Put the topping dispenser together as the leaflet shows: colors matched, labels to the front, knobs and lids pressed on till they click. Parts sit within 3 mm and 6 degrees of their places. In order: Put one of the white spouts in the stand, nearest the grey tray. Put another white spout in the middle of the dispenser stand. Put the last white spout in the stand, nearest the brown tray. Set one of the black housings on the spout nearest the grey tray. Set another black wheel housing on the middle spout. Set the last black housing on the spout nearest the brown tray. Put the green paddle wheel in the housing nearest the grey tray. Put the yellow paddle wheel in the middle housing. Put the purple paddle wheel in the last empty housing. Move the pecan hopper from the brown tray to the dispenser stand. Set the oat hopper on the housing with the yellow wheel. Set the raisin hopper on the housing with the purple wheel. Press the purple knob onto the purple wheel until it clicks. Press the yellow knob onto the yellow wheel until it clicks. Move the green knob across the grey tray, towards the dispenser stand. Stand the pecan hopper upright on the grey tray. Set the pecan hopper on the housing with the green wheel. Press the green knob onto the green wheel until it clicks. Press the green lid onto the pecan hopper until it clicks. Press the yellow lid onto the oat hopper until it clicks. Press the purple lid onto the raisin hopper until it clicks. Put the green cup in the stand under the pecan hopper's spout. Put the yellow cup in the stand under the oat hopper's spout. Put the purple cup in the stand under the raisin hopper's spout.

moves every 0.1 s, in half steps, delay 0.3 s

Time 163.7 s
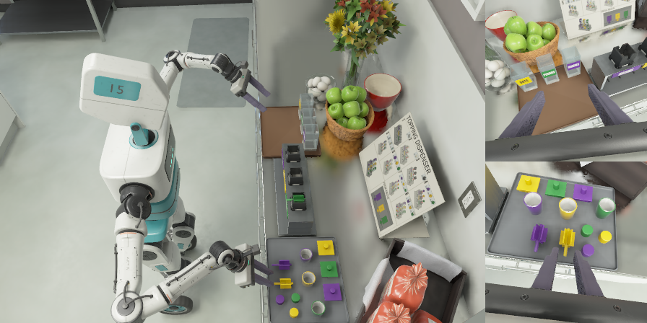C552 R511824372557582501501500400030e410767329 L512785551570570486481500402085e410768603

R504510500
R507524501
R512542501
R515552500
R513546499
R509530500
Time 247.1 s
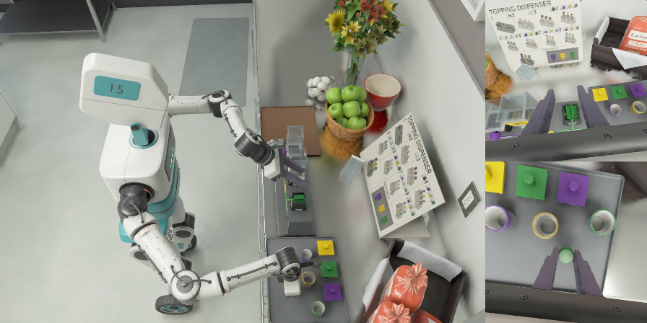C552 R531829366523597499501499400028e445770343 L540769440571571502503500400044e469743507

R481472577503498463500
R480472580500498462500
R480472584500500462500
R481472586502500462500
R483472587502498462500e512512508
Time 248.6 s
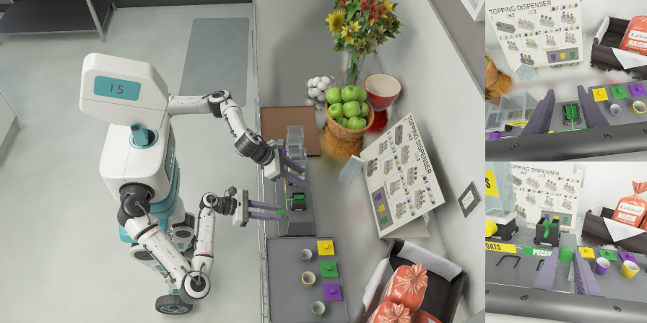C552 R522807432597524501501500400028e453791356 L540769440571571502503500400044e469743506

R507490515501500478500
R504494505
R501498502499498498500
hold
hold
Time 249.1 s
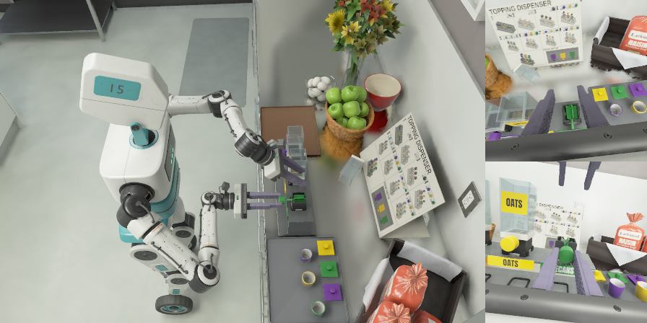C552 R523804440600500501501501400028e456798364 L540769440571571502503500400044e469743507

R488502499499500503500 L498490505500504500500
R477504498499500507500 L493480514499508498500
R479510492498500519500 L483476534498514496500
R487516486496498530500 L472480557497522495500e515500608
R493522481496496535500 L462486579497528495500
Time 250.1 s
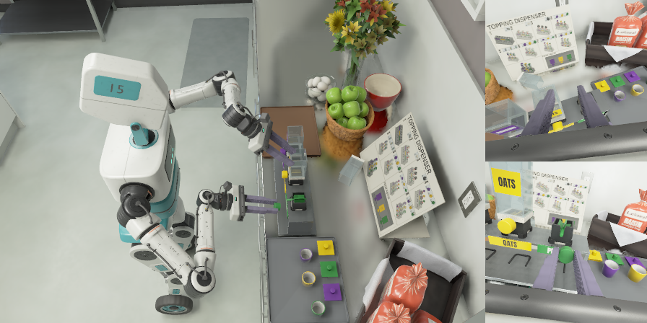C552 R519810434594533504505498400028e453791356 L529762462574565481476499403044e470746544

R506530466497498537500 L452494595498528496500e430530621
R505530464496496535500 L451494593499528494500
R504530465496496535500 L454494585499528494500
R503530463497498537500 L460496571498526496500
R505530463497498537500 L474498549498522496500
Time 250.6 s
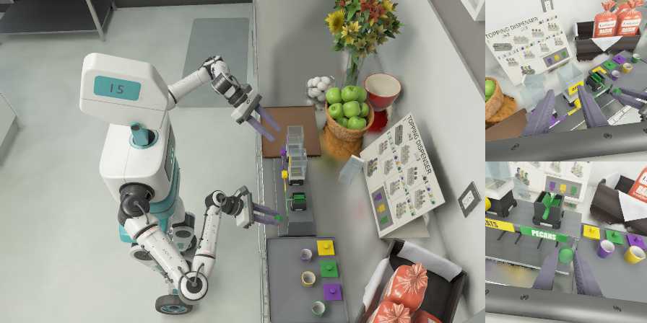C552 R520818425578562505509496400028e449782349 L516760488569560460451499413044e453756579

R505528464496496535500 L485498529499516498500
R503528463496496535500 L492500512
R501526464496498535500 L499500503
R502526466495498536500 L502500499500500500500
R504524470495498536500
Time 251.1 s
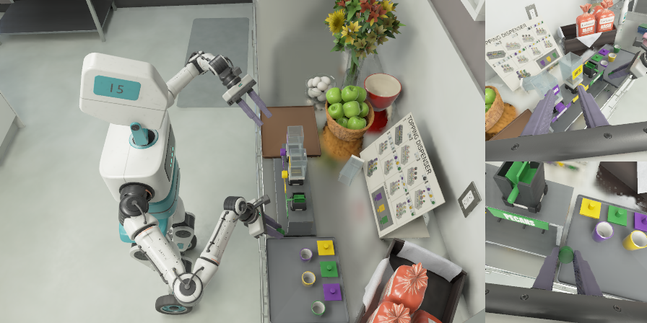C552 R521825415553585505513497401028e448777347 L509759500563558448437500423044e439761591

R502524471496498535500
R498522472496498535500e526490523
R497520475495496533500
R497516479495496533500
R497514488497498526500
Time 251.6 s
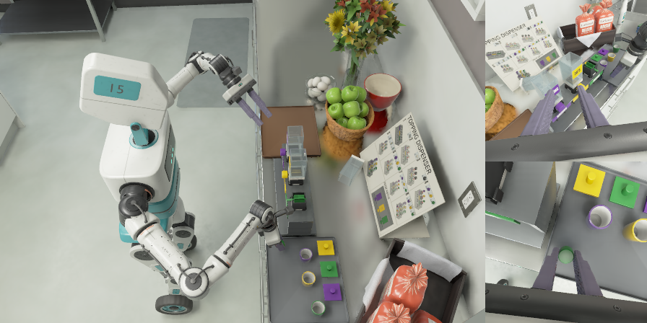C552 R521832406521598502516499401028e454775352 L509759500563558448437500423044e439762591

R497512495497500517500
R498506496497500508500
R499502498499500503500
hold
hold
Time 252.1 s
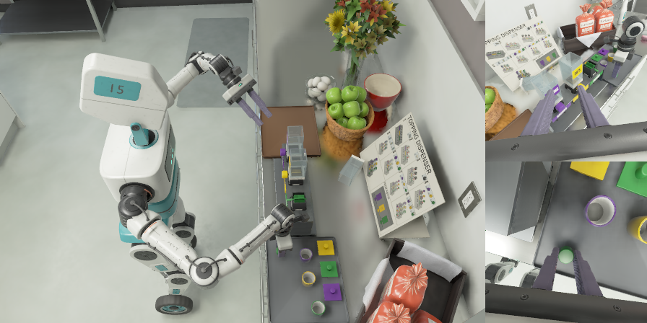C552 R521836403500600500518500402028e461775359 L509759500563558448437500423044e439762591

R500502500
R498506501502500499500
R498510501
hold
hold
hold
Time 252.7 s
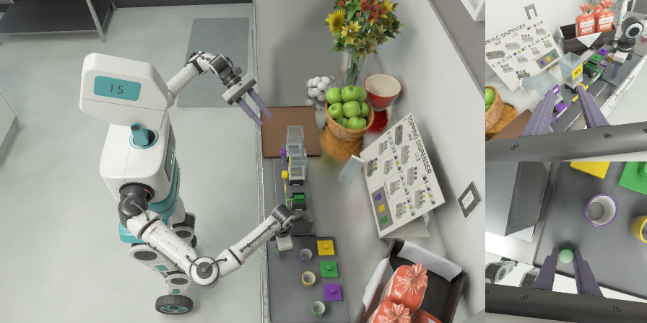C552 R520837403500600500518500402028e460775358 L509759500563558448436500423044e439762591

R500500500500498500516
hold
hold
hold
hold
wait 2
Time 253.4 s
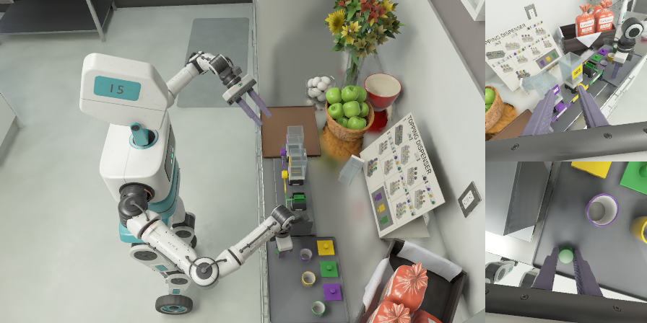C552 R520837403500600500519500402043e460775358 L509759500563558448437500423044e439762591

hold
R497486499502500499540
R496466500502498495500
R490442502505490487500
R483424506509486481500
R475408507510484478500
R469400510509482476500e457466456
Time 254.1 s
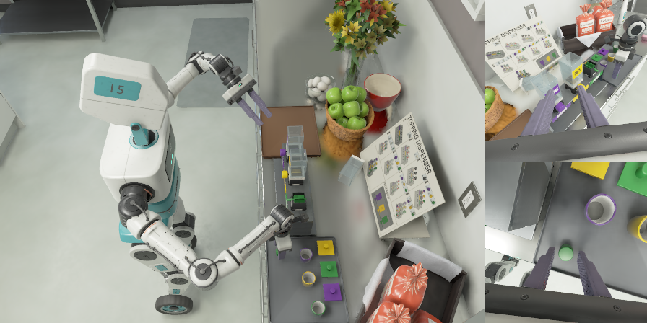C552 R520832403503600502521501402044e458773355 L509759500563558448436500423044e439762591

R467396511509482476500
R467396509510484478500
R467396509510484478500
R467398511510482478500
R471408509510482478500
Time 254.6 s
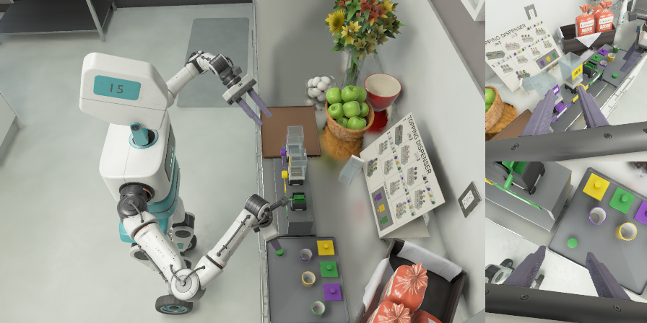C552 R512805406525596512537502407084e447765344 L509759500563557448436500423044e439761591

R476422509510484480500
R484446508508488483500
R491468504506492489500
R496486502502494495500
R500496500
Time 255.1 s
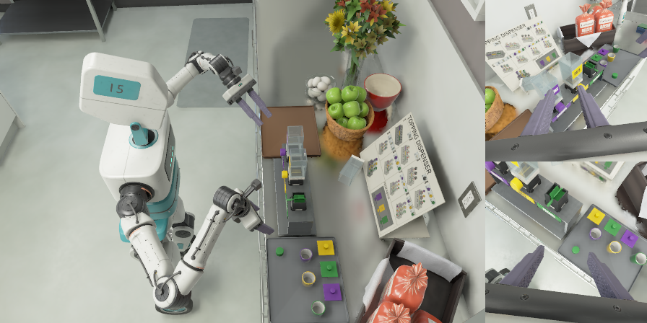C552 R504781408542587526551501414084e438761338 L509759500563557448436500423044e439761591

hold
hold
B501500501
B510500505
B524500512
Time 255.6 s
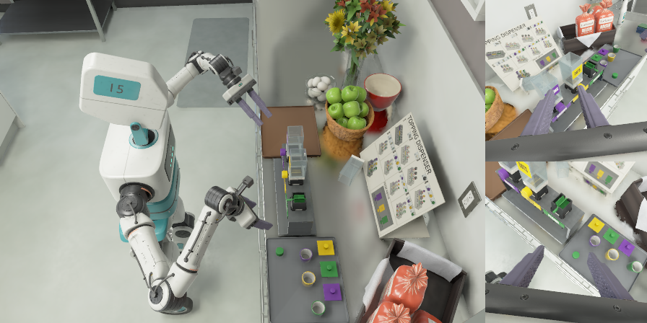C552 R503778408544585528554500416084e437761338 L509759500563558448437500423044e439761591

B536501518
B538501519
B530500514
B514500506
hold
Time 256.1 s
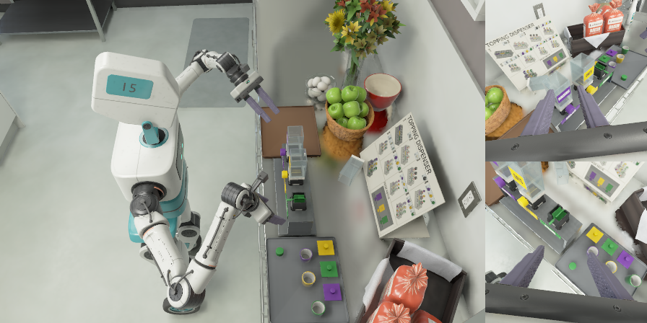C552 R520778415543585530558500418084e456761341 L522759506566558451440500420044e446761595

B498500500
B500500501
B503500502
B505500502
B505500502
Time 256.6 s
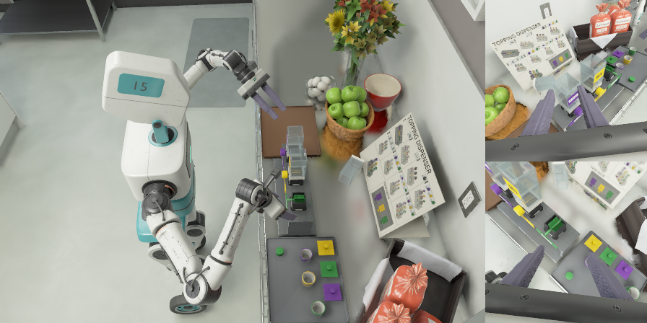C552 R523778417543585531559500419084e462761342 L524759508566557452441500419044e448761595

R500500500 B506500503
B507500504
B508500504
B508500504
B508500504
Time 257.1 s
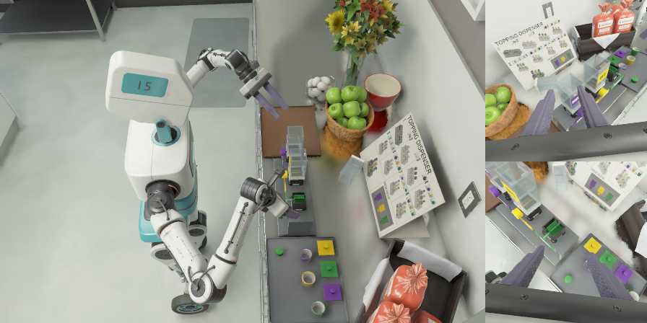C552 R527778418542585531560500420084e466761343 L527759510567557453442500418044e450761596

B509500504
B509500504
B510500505
B510500505
B510500505
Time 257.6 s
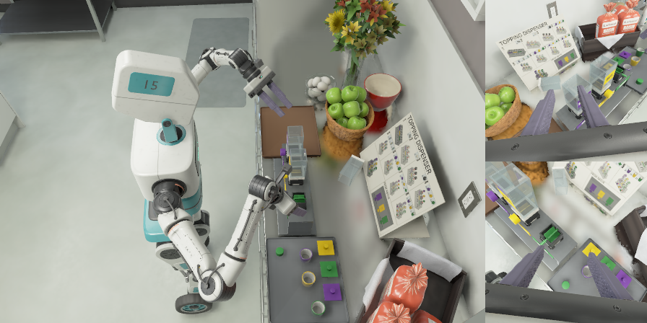C552 R533778420542585532561500421084e473761344 L531759512567558454443500418044e453761597

B511500505
B511500506
B511500506
B510500505
B510500505
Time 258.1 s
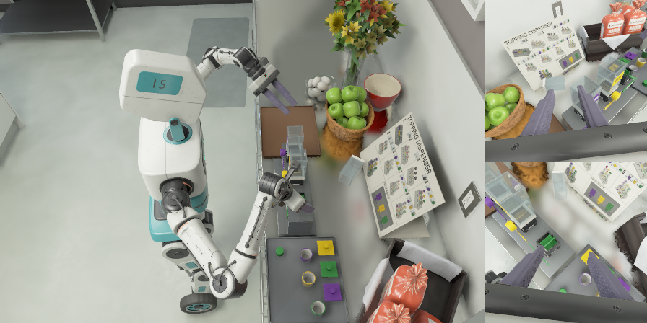C552 R539778424541585533563500422084e481761346 L536759515568558455445500416044e456761599

B510500505
B510500505
B509500504
B509500504
B508500504
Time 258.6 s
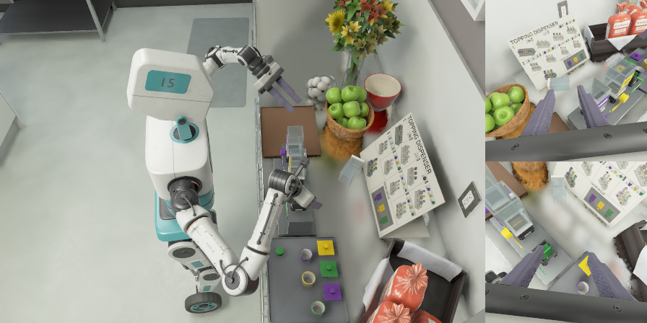C552 R546778427540585534564500423084e489761348 L540759518569558456447500415044e459761600

B508500504
B507500504
B506500503
B505500503
B505500502
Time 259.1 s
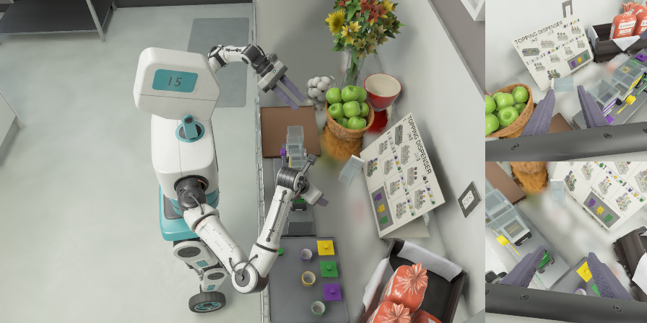C552 R551778430540585534565500424084e495761350 L544759521570558458448500415044e461761602

B504500502
B503500502
hold
B501500500
hold
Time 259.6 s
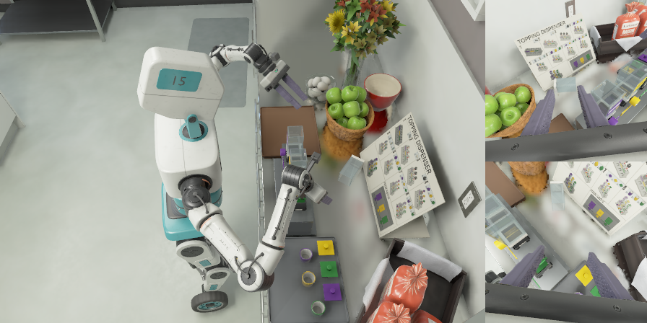C552 R554778431539585534566500425084e499761351 L546759522570558458449500414044e462761602

hold
hold
hold
hold
hold
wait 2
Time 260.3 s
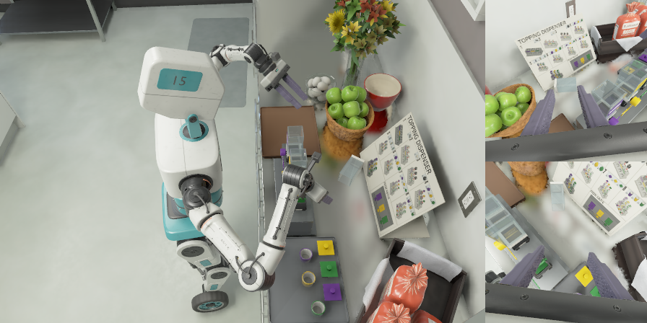C552 R554778431539585535566500425084e499761351 L546759522570558458449500414044e462761602

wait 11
R510510513500498500500
R524524528500496500500
R542542549500494500500
R554554563498492501500
R560558571498492501500
R561560573500492500500
R561562573500492500500
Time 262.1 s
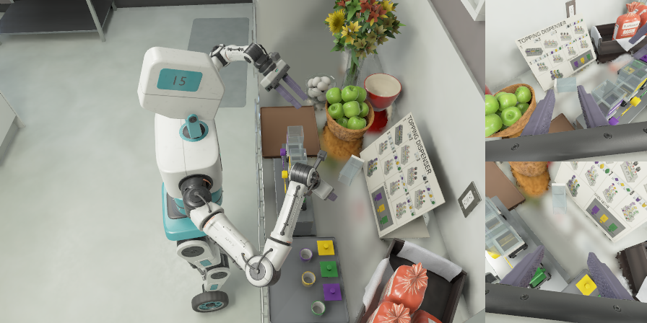C552 R562786441537586536569500428084e507764358 L546759522570558458449500414044e462761602

R561560573500492500500
R559560574499492498500
R557560575499492498500
R555560576500492500500e530518570
R556558578502492499500e528514575
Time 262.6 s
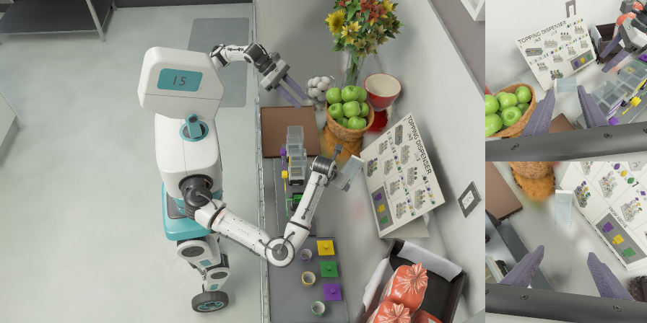C552 R579803461533586538575500434084e519770375 L546759522570558458449500414044e463761602

R554558578501492497500
R549558577499492498500
R536542558499494498500
R523526536
R513510514502498499500
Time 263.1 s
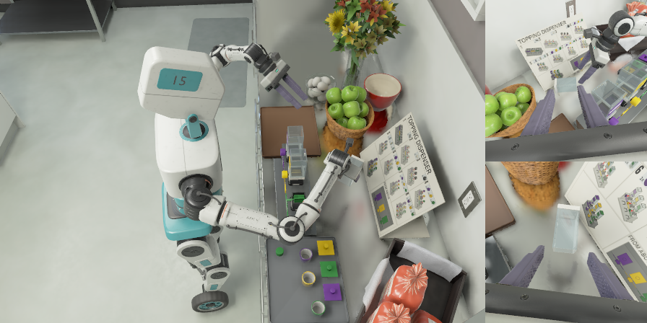C552 R593819482529587540580500440084e527775398 L546759522570558458449500414044e462761602

hold
hold
hold
R503510505
R508524512
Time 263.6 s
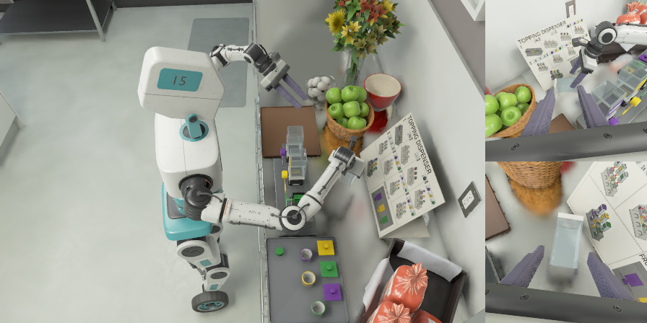C552 R596823487529587541581500442084e528776404 L546759522570558458449500414044e462761602

R514540520499502498500
R519550526
R515544524
R510530513
R504514505
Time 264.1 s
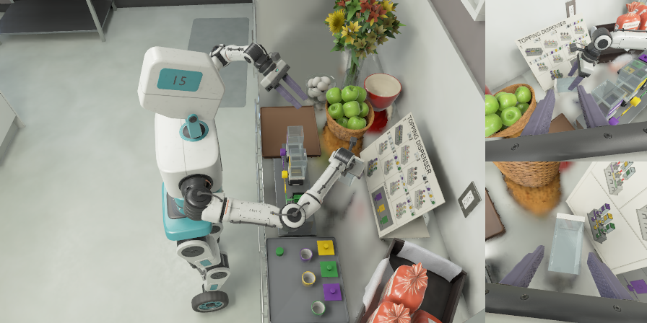C552 R599830491529587540581500441084e528779409 L546759522570558458449500414044e462761602

hold
hold
hold
R500500500500500500470
hold
hold
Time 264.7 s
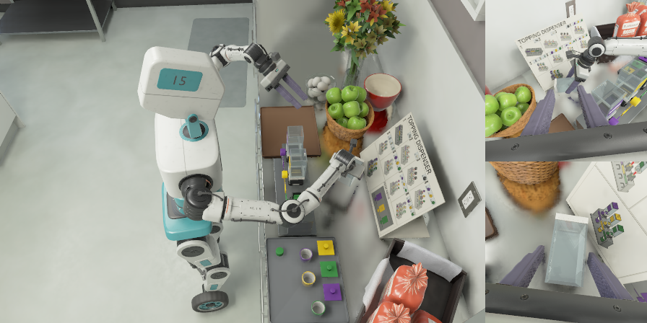C552 R600834493530586540581499441084e527781412 L546759522570558458449500414044e462761602

R500500500
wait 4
R500500500500500500496
hold
hold
R495486489501502502500
R487468473503506505500
R477450447504514514500
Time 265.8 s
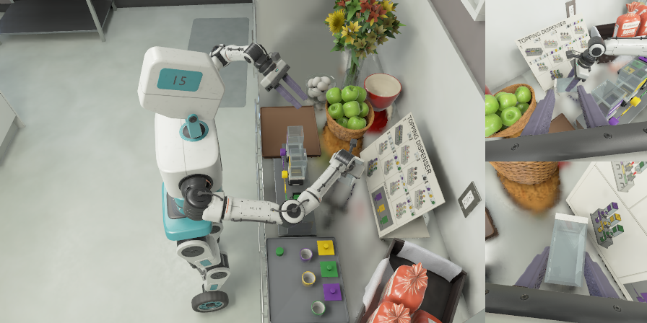C552 R600834493530586540581499441058e527781412 L546759522570558458449500414044e462761602

R468442422506520523500e499472432
R464438413506524528500
R463440411506524528500
R463440411506524528500
R460438410506526528500
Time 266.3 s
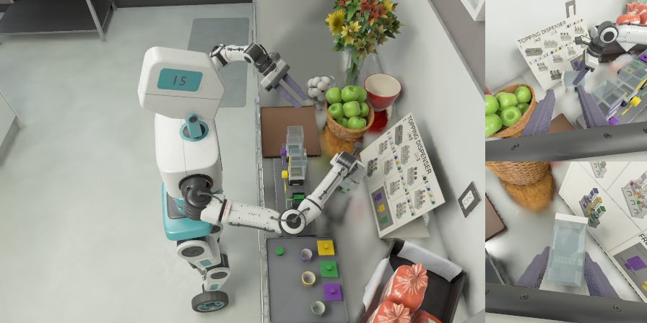C552 R594822477523589540570513430058e527776397 L546759522570557458449500414044e462761602

R461438412506526528500
R463438411506526528500
R463438411506524528500
R461438412506524528500
R464438413506526528500
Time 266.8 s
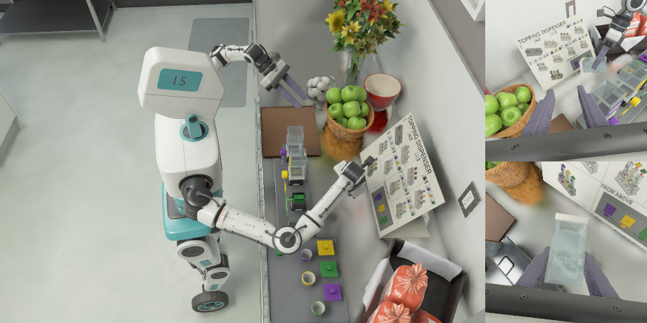C552 R583805453510590542546533417058e522770380 L546759522570557458449500414044e462761602

R464438413506526528500e476470458
R464436413506526528500
R464440418506524528500
R473456438506518522500
R485472463504512514500e486482484
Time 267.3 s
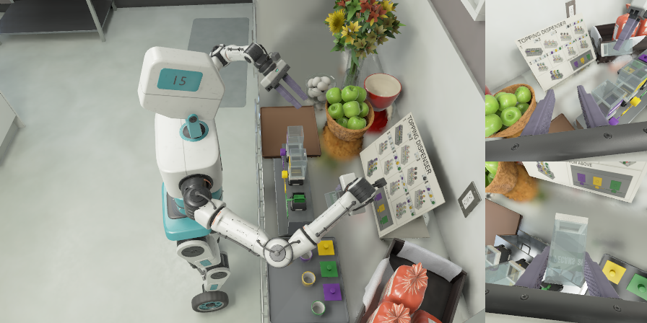C552 R573788429498589546514546413058e515764368 L546759522570557458449500414044e462761602

R492486484502506508500
R497496495499502503500
hold
hold
B499500499
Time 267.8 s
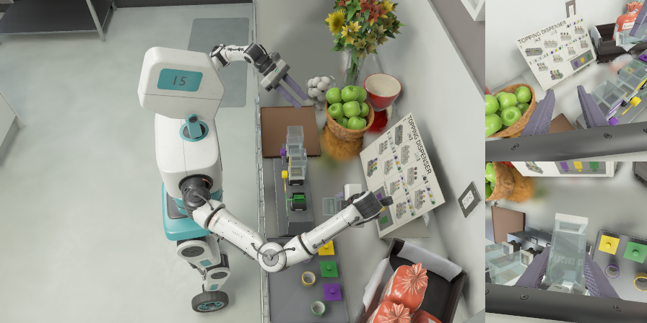C552 R569782419492586550499550413058e512760365 L546759522570558458449500414044e462761602

B492500496
B479500488
B464501480
B452501474
L495496498 B445501470
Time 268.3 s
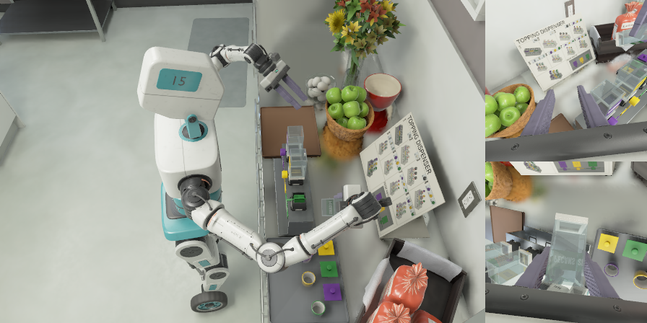C552 R565782416492587549498549413058e507760363 L544760520569558457447500415044e461761601

R497498499 B443501469
B446502471
B454502475
B466501481
R505502502 L504504503 B481500489
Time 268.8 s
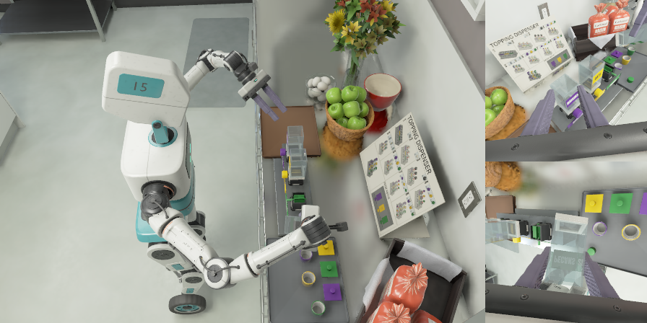C552 R529782398499586550489550414058e466760351 L519759503565558450438500421044e446761593

hold
hold
hold
hold
hold
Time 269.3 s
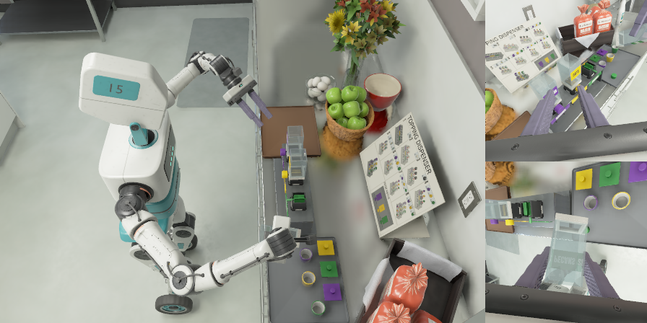C552 R517782393500587550485550414058e452760348 L511759498563558447436500424044e441761591

hold
hold
hold
hold
R500502500503506505500
R499508498505510511500
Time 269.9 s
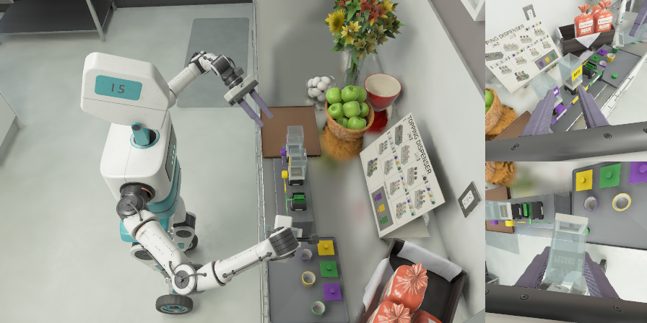C552 R517782393500587550485550414058e452760348 L511759499563558447436500424044e441761591

R499514498508516516500
R498520496508522523500
R500526496509524524500
R500528496511524524500
R499532494509524524500
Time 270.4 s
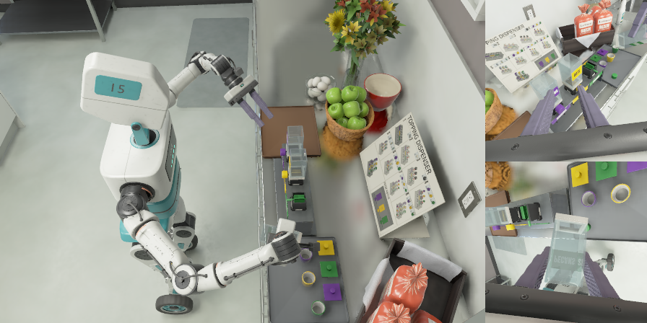C552 R516785392496584555469551420058e452762349 L511759499563558447436500424044e441761591

R501534493509524524500
R501536493508524523500
R501536493510522522500
R501536493511524524500
R501538493509524524500
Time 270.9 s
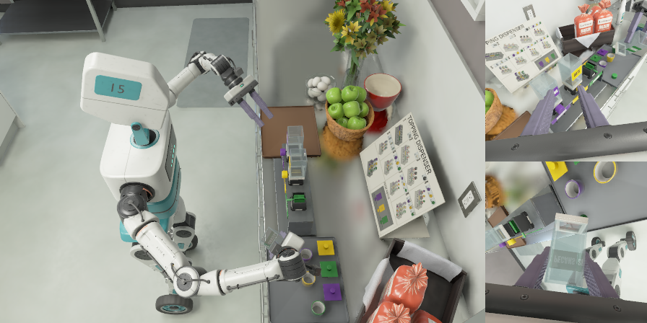C552 R517794391491577564441547435058e452767348 L511759499563558447436500424044e441761591

R503538492509524524500
R504538494511522524500
R504538494510522522500
R503538492508524523500
R503536492509524524500
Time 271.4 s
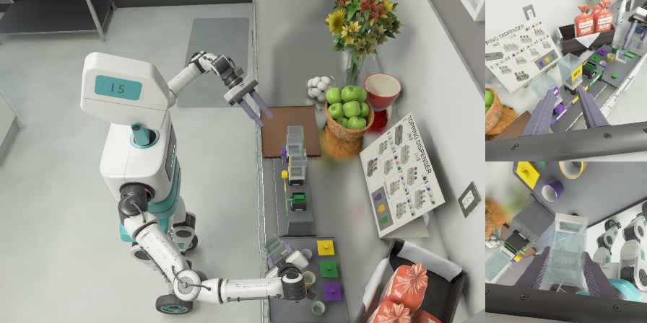C552 R517804389489567573418536455058e451772348 L511759499563558447436500424044e441761591

R504534494509524524500
R504534494509524524500
R504530494509524524500
R505526496511524524500
R503524496510522522500
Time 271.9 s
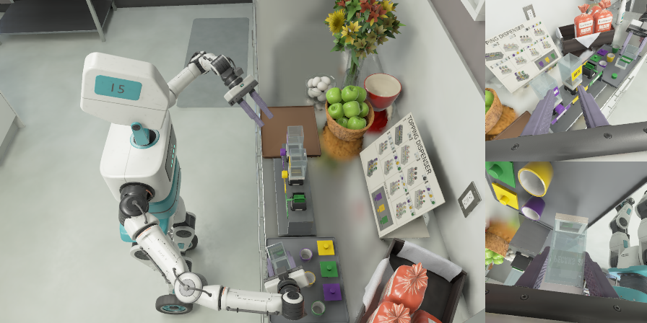C552 R518815387493558581404518478058e450778348 L511759499563558447436500424044e441761591

R501518497508518516500
R502512499503512512500
R503506501503506507500
Re503494501
hold
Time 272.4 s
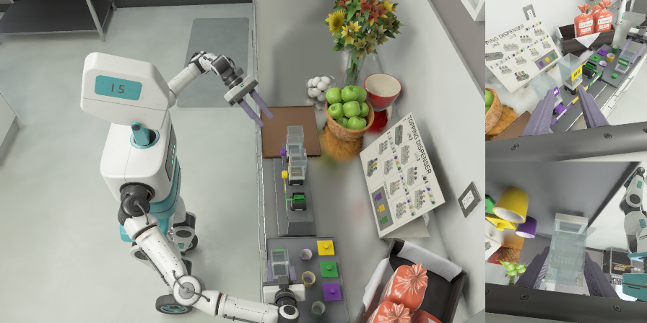C552 R519820386498551586400501497058e448782348 L511759498563558447436500424044e441761591

R499498498
hold
R500504500
R500508500
R500510500
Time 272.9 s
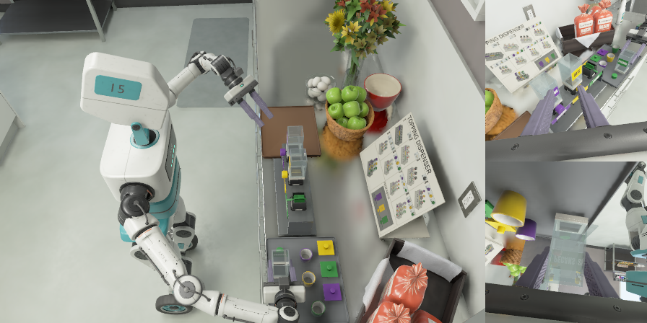C552 R519821386498550587400500498058e448781348 L511759499563558447436500424044e441761591

R500508500
R501502502497500499500
hold
R500498500500500500500
R499500498
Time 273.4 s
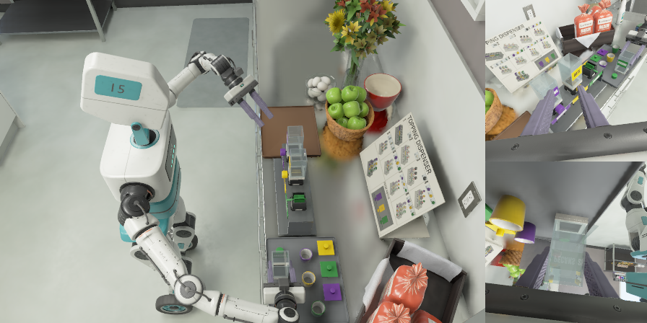C552 R519823386498551586400500498058e448782348 L511759498563558447436500424044e441761591

hold
R500500500500500500526
hold
hold
hold
hold
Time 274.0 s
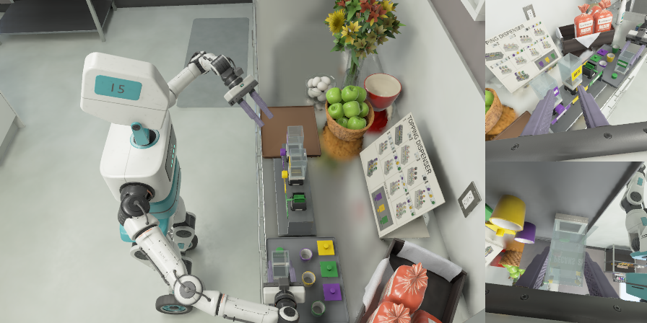C552 R519823386498551586400500498058e448782348 L511759499563558447436500424044e441761591

hold
hold
hold
R500500500496500500500
R500502500488500499500
R499502498479500499500
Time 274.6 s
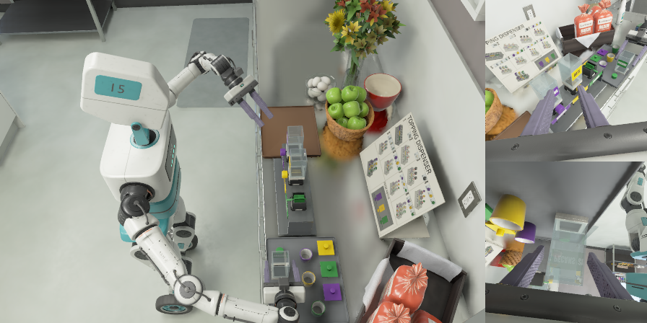C552 R519823386498551586400500498084e448782348 L511759499563558447436500424044e441761591

R498502496471500500500
R500502496467500500500
R500502496464500499500
R500502496462500500500
R500502496462500500500
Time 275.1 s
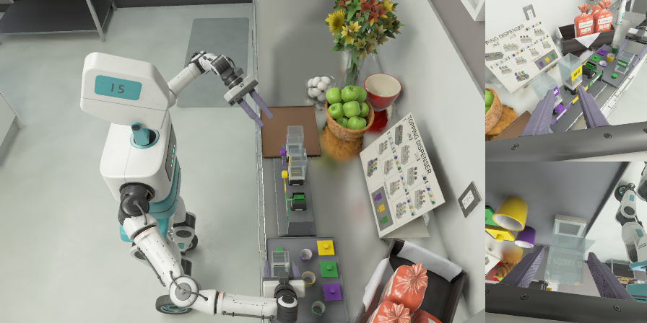C552 R519823386498568573400500498084e446778345 L511759499563558447436500424044e441761591

R501502497462500500500
R501502497464500499500
R501502497464500499500
R498504496462500500500
R498502496462500500500
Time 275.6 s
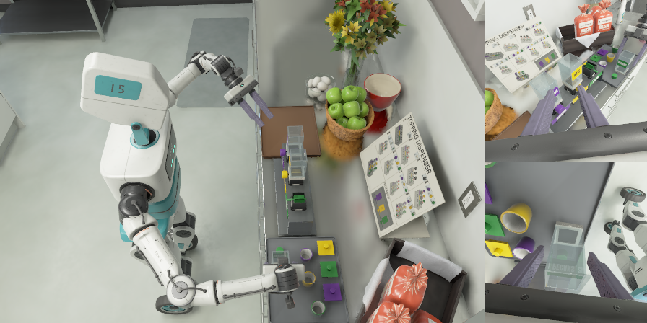C552 R519824385499589545400500498084e446772344 L511759499563558447436500424044e441761591

R501502497464500499500
R501504497464500499500e524482518
R500502496462500500500
R500502496462500500500
R499504498462500500500
